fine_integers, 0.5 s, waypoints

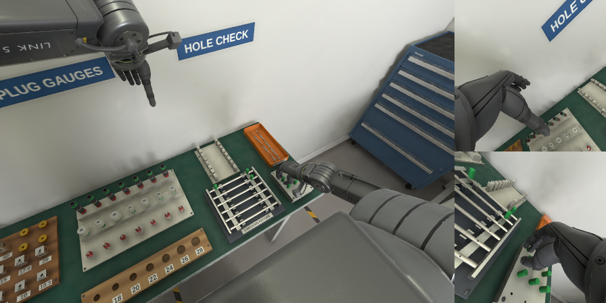R 356 -405 900, 8 1 -100, 100 2 8, 15, tips 12 25 105, 20 53 106, 5 53 105, -8 34 55, -18 33 50. L 561 -65 1278, 0 0 -100, -100 0 0, 81, tips 13 10 103, 18 -89 104, 3 -90 105, -11 -90 102, -24 -88 86. Base. Head -29 52. Camera 118 -39 1557, 54 -30 -79, -48 -88 0
35620,-40529,90006,21654,21992,949,1546,1218,2512,10478,2022,5288,10560,500,5347,10541,-804,3388,5537,-1818,3329,4962,56097,-6504,127825,-22213,22214,35,8060,1266,1033,10331,1773,-8905,10425,333,-8955,10524,-1054,-9010,10210,-2366,-8790,8572,0,0,0,-4985,9009

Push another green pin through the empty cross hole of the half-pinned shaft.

33492,-43266,89099,21719,22033,809,1633,1227,2521,10477,2026,5341,10601,381,5243,10540,-810,3433,5537,-1797,3331,4918,56188,-6468,127763,-22222,22212,31,8060,1266,1033,10331,1773,-8905,10425,333,-8955,10524,-1054,-9010,10210,-2366,-8790,8572,38,26,-2,-4977,8939
